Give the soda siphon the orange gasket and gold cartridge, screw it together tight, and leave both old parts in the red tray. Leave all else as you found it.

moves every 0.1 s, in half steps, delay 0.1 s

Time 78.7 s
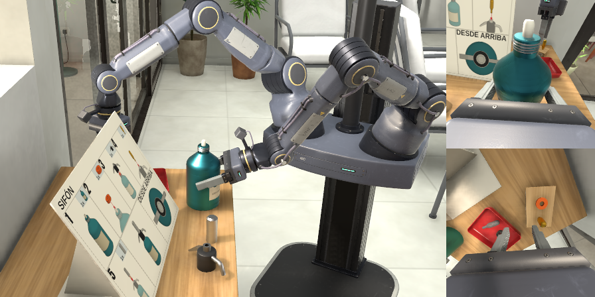C526 R420670584501600500414501550048e484582612 L488675566407538496496500600089e580587550

R439506489499508501500
R467514494
R489510498
R497502500
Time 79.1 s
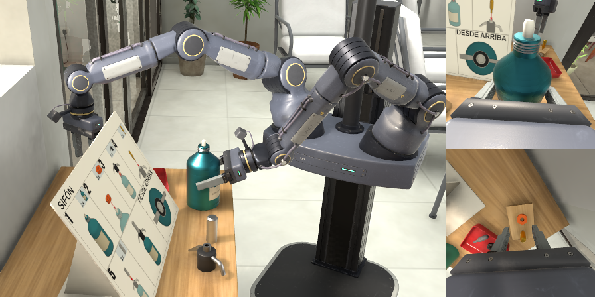C526 R408672582501600500416501554048e478594611 L488675566407538496496500600089e580587550

hold
hold
R501510501
R501524501
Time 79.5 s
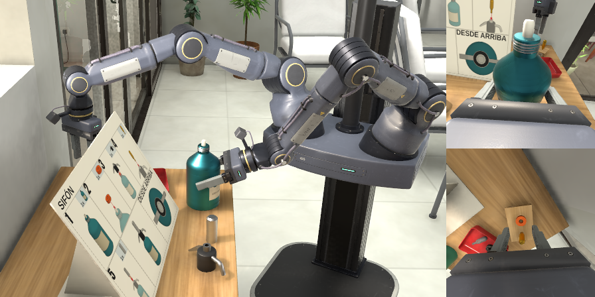C526 R408673582500600500416500554048e478594611 L488675566407538496496500600089e580587550

R503542503
R503552503
R503556503
R501546501
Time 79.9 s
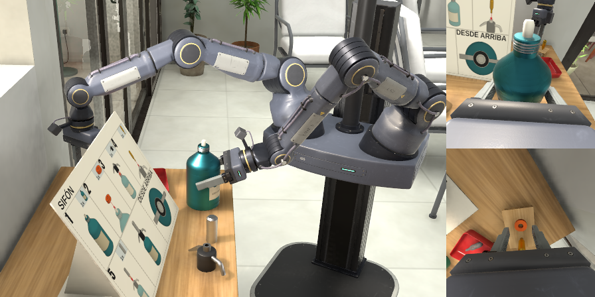C526 R408684582501600500416501554048e477599610 L488675566407537496496500600089e580587550

R503532500
R503518500
hold
hold
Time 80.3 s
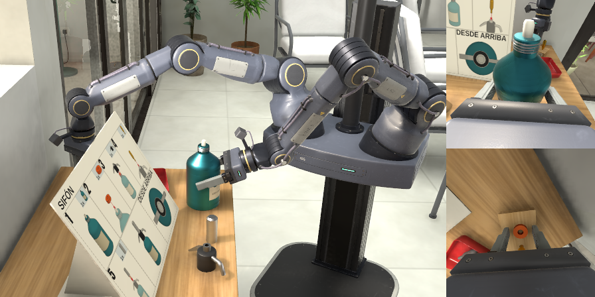C526 R408688582500600500416500554048e476602610 L488675566407538496496500600089e580587550

R501498501500500500478
R501492501
hold
hold
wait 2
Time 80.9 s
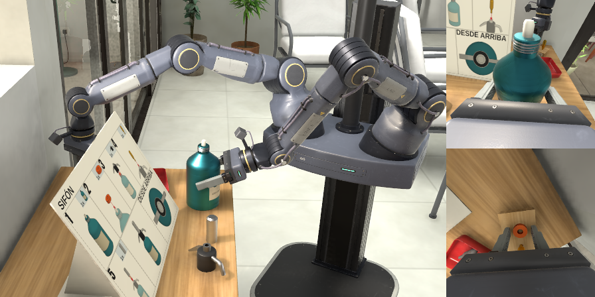C526 R408688582500600500416500554030e476601610 L488675566407538496496500600089e580587550

hold
R504496501501500501497
hold
R503498500
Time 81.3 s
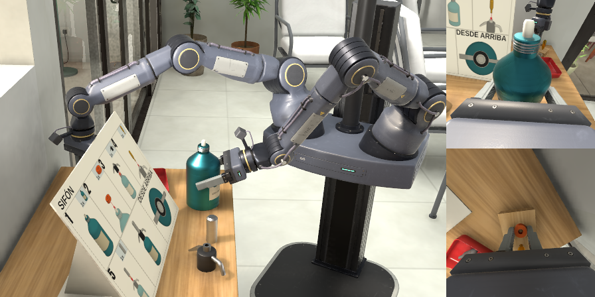C526 R408687582500600500416500554026e476601610 L488675566407538496496500600089e580587550

hold
R501496501
R501484501
R503466500
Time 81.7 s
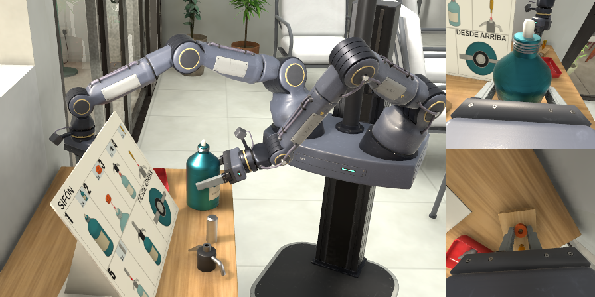C526 R408687582500600500416500554026e476600610 L488675566407538496496500600089e580587550

R506438500500502500500
R511412500
R525394496500504500500
R541386494500504500500
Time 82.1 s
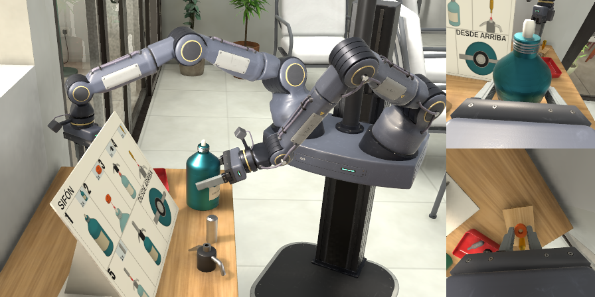C526 R409673582500600500417500555026e480590611 L488675566407538496496500600089e580587550

R558390491500506500500
R575398487500506500500
R590412483500506500500
R598424482500506500500
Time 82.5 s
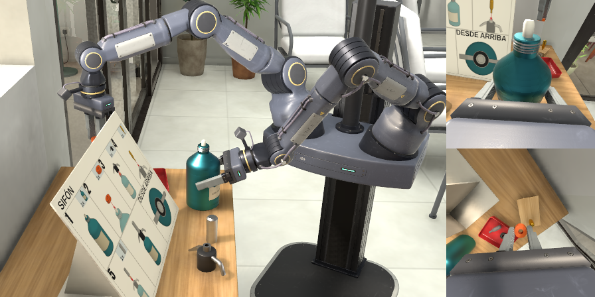C526 R422651579499600500419499559026e493570614 L488675566407537496496500600089e580587550

R608436481500506497500
R614444480501506499500
R618456479501508499500
R621464479500508500500
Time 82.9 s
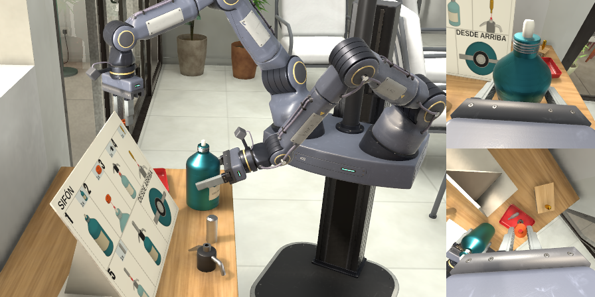C526 R444638575499600500422499562026e507555620 L488675566407538496496500600089e580587550

R625472477500506500500
R624480479501506499500
R622490477500506497500
R621498476499504499500
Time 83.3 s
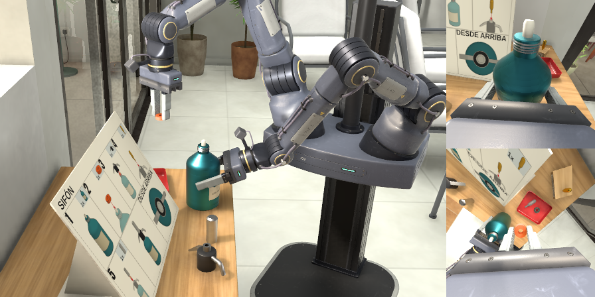C526 R470633570500600500425499566026e518548628 L488675566407537496496500600089e579587550

R605508481500504500500
R583516487
R554520492e514496494
R530518495
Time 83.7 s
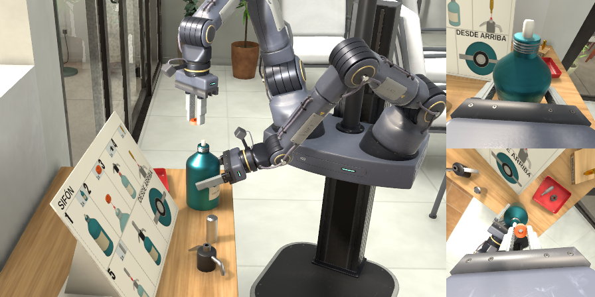C526 R490636566499600500427499568026e522546631 L488675566407538496496500600089e579587550

R513510498
hold
hold
hold
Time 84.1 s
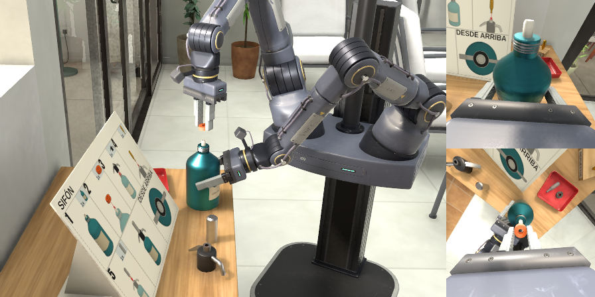C526 R492638566500600500427500568026e522546630 L488675566407537496496500600089e580587550

R500512500500502500495
R500528500
R500536500500500500500
R501534501
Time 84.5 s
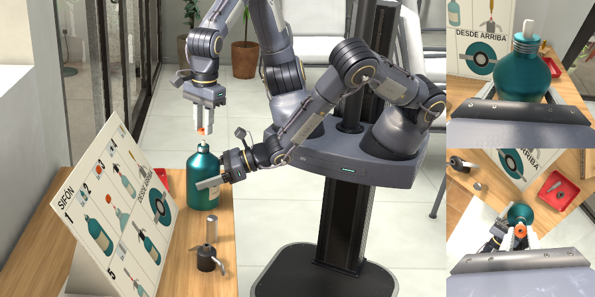C526 R492643566500600500427500569024e522546627 L488675566407537496496500600089e580587550

R501528501
R503520500
R503516500
R504520501
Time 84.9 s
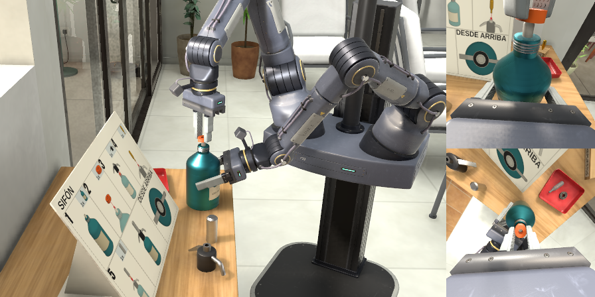C526 R491646566500600500427500568024e521547626 L488675566407537496496500600089e579587550

R504522501
R504520501
hold
hold
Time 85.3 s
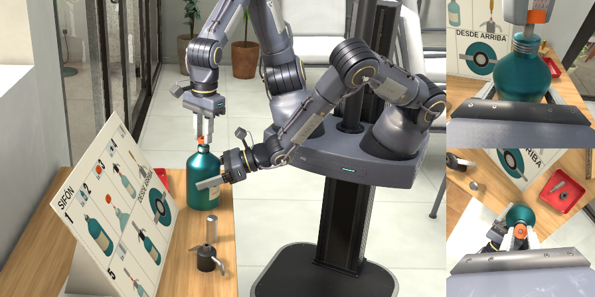C526 R491648565500600500427500568026e521547625 L488675566407537496496500600089e580587550

R503516503
R501514501
R501518501
R501524501
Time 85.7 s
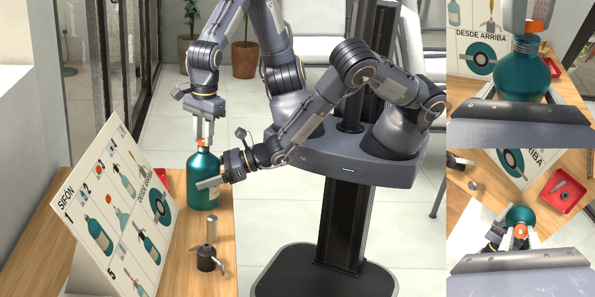C526 R492649565500600500427500568028e521547624 L488675566407537496496500600089e579587550

R501530501
R501536501
R501542501
R501546501501500499490
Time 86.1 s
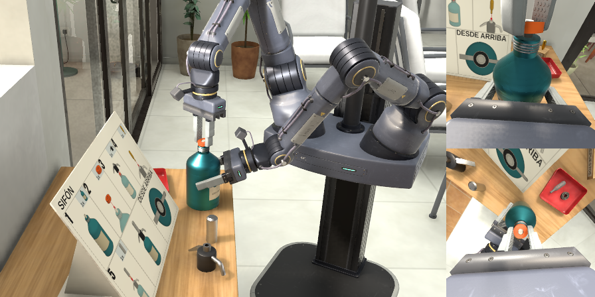C526 R492649566499600499427500568029e521547624 L488675566407537496496500600089e579587550

R501546501
R500534500
R500518500
R500502500
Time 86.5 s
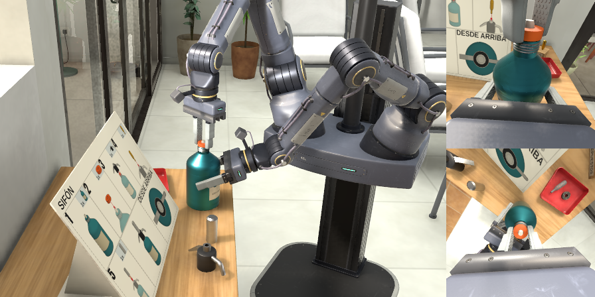C526 R492651566500600500427500568029e520548623 L488675566407537496496500600089e579587550

R501498501
hold
hold
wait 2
R501498501500500500533
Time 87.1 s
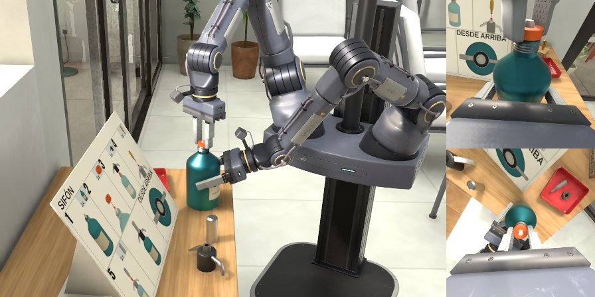C526 R492651566500600500427500568029e521548624 L488675566407537496496500600089e580587550

hold
hold
hold
hold
hold
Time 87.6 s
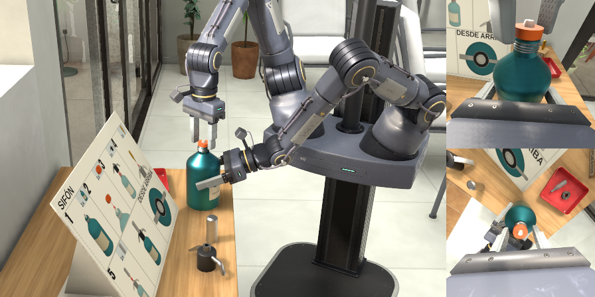C526 R492650566500600500427500568062e520548624 L488675566407537496496500600089e580587550

R503492500
R503476500
R503462494500496500500
R504454481500492500500
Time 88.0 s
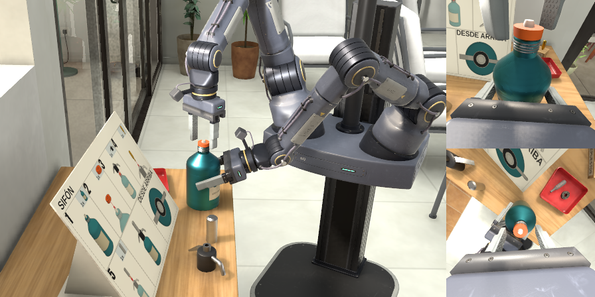C526 R492647566500600500427500568062e521547626 L488675566407537496496500600089e580587550

R505464453500480500500
R510486416500464500500
R512512391501452501500
R513528378500440500500
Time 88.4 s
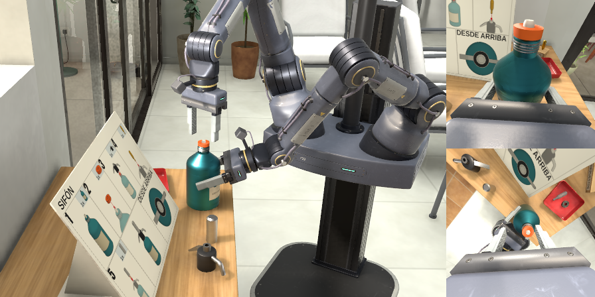C526 R492642553500600500415500553062e520551615 L488675566407537496496500600089e580587550

R513540375499432501500
R513548378499428501500
R513556381499426501500
R510560386499428499500
